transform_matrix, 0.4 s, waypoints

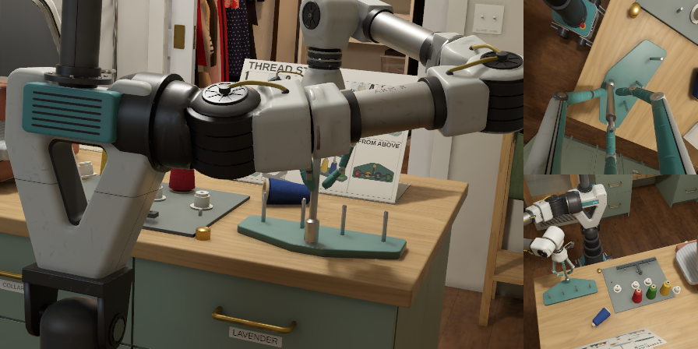R 417 -238 1029, 1 0 -100, 100 -7 1, 24, tips 0 -19 199, 16 9 199, -16 9 199. Base. Camera -1018 -604 1414, 92 30 -25, 32 -94 6
matrix: 0.071 0.997 0.006 0.417 0.997 -0.071 -0.001 -0.238 0.000 0.006 -1.000 1.029; gripper: 0.024; thumb: 0.000 -0.019 0.199; index: 0.016 0.009 0.199; middle: -0.016 0.009 0.199
base: 0.000 0.000 0.000

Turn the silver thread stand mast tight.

matrix: -0.228 0.974 0.004 0.417 0.974 0.228 0.001 -0.239 0.000 0.004 -1.000 1.030; gripper: 0.015; thumb: 0.000 -0.013 0.198; index: 0.011 0.007 0.198; middle: -0.011 0.006 0.198
